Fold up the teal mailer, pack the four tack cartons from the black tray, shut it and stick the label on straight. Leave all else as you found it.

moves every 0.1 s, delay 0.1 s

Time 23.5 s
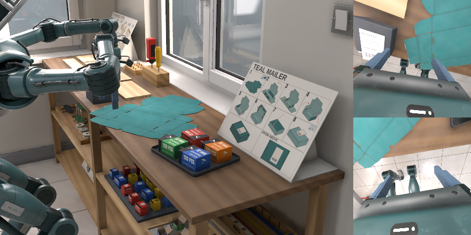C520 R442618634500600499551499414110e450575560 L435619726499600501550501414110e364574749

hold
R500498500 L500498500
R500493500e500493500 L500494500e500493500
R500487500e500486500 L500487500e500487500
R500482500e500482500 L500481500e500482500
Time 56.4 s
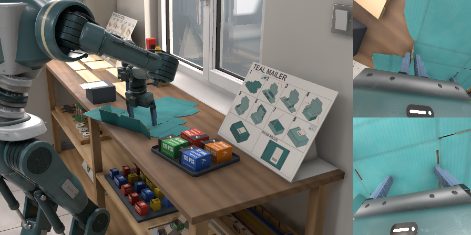C520 R470653679509599513580501439109e493579604 L455642719500600500579500439008e388558704

L501501501500500500497
hold
hold
L501501501500500501497
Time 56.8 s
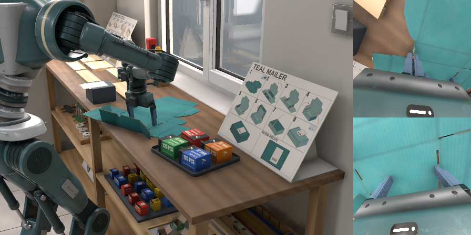C520 R470653679509599513580501439109e493579604 L455642719501600500579500439002e388558704

hold
hold
L500501502500500500504
hold
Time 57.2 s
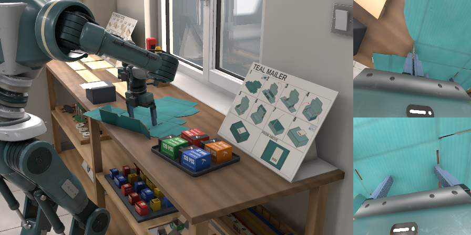C520 R470653679509599513580501439109e493579604 L455642719501600500579499439002e388558704

hold
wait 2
L497499497503500498500
L493496491507500496500
L490496486508500496500
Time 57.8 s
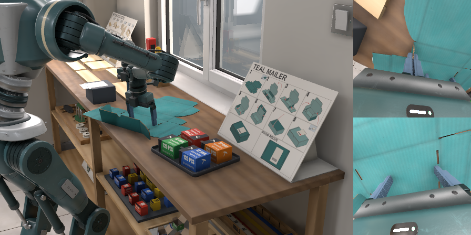C520 R469653679508599513580501440109e493579604 L454641718505600507579500439002e385553708

L489497483507501496500
L488499481506501495500e488487510
L487502480506501495504e487493509
L488506479506501495500e489502507
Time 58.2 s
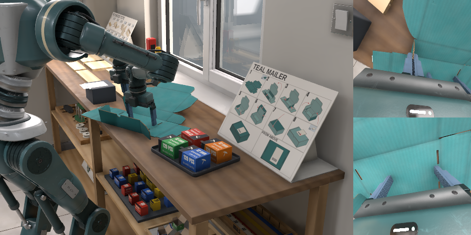C520 R469653679508599513581501441109e493579604 L449640713516597521579500439003e379546713

L488509479506501496500e491507505
L489513480506501496500e492513504
L489516481505501496500
L490520482502501498500
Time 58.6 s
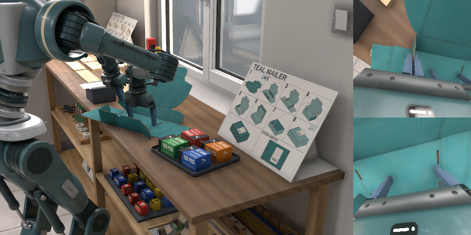C520 R469653679508599513581501441109e493579604 L445642707525591533580500440003e376549715

L492522485500502500500
L494524489
L497524493498501501500
L499524497e498519498
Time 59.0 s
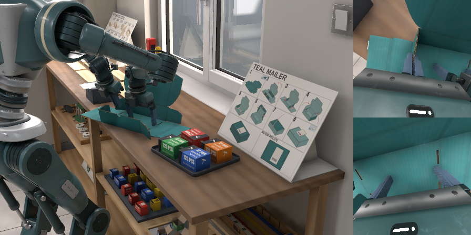C520 R469653679508599513581501441109e493579604 L442647703526590535579501439003e376554714

L500523499e494523499
L501521501
L502518503
R500519494 L503514503
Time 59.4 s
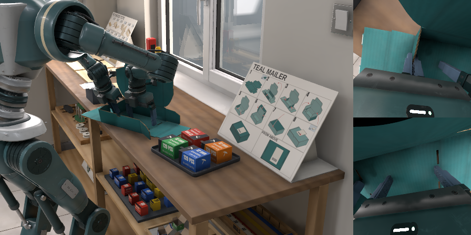C520 R469653679508599514581501441109e493579604 L440652701526590535579501439003e375559714

hold
L502513503
hold
R500517494497501500494
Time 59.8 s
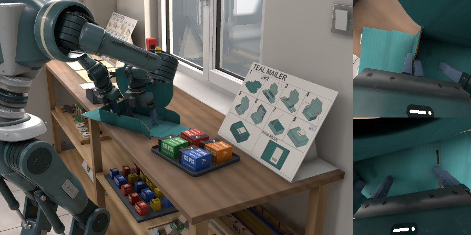C520 R469653679508599514581501441109e493579604 L441653702526590535579501439003e375560714

R502506495497502501500 L500512501
R504491494496502502500 L497511500
R508473487498502504494 L497511499
R507458481501501506500e519477474 L497511499
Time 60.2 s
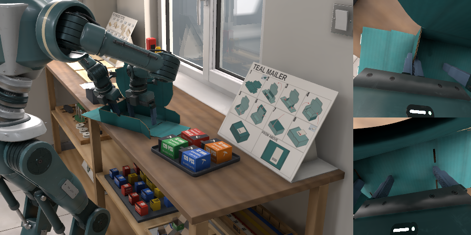C520 R470647675505599511580503440097e495577601 L441653702527590534579500439002e374560714

R505459471503500507494e520476462
R503466463504500507500
R500479456506500506494
R497492451508500505500
